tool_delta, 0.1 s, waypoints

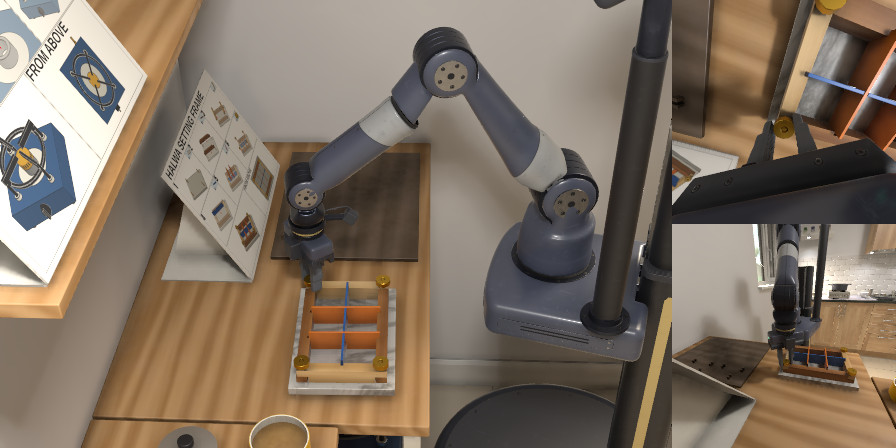R -102 1225 1422, 0 100 0, 51 0 -86, 28. Base. Camera 2138, -3 61 79, 100 4 0

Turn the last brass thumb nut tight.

R500500499500500523511 B501500500
